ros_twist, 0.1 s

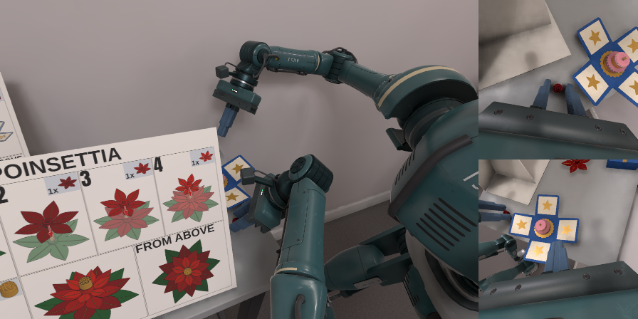R 466 -293 94, 32 48 -82, 84 -55 0, 0. L 416 -73 18, 56 -12 -82, -21 -98 0, 30. Base. Camera 456 326 539, -5 -75 -65, -100 -1 10

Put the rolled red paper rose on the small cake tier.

right_twist: {linear: {x: 0.000, y: 0.000, z: 0.000}, angular: {x: 0.00, y: 0.00, z: 0.00}}
right_gripper: {position: 0.004}
left_twist: {linear: {x: 0.000, y: 0.000, z: 0.000}, angular: {x: 0.00, y: 0.00, z: 0.00}}
left_gripper: {position: 0.028}
cmd_vel: {linear: {x: 0.000, y: 0.000}, angular: {z: 0.00}}
